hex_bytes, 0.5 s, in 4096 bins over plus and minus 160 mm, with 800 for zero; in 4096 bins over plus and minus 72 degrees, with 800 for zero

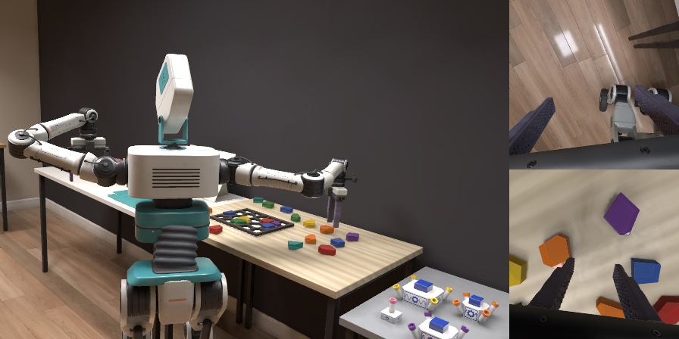R 377 585 1910, -2 100 0, 20 1 -98, 62. L -672 428 1852, 0 100 0, 87 0 50, 128. Base. Camera 656, 1 19 98, 100 -5 0

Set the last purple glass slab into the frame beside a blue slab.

B859538EE7FF8078F9840800800800800800800000800800800
